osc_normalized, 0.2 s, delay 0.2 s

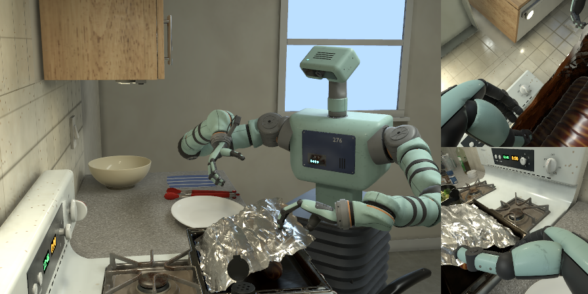R 468 -136 190, 5 75 -66, 91 -30 -27, 53, tips 70 7 87, 18 73 105, 3 73 105. L 655 152 154, 29 -62 -73, -30 66 -69, 22, tips 12 -22 105, 18 -57 106, 3 -56 106. Camera 1599 646 562, -79 -57 -20, -59 81 1

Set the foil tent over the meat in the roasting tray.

[0.000, 0.000, 0.000, 0.000, 0.000, 0.000, -0.32, 0.000, 0.000, 0.000, 0.000, 0.000, 0.000, 0.000, 0.000, 0.000, -0.009, 0.009, -0.033, -0.042, -0.039, 0.000, 0.64, 0.001, -0.011, -0.005, 0.000, 0.007, -0.001, 0.000, 0.000, 0.000]
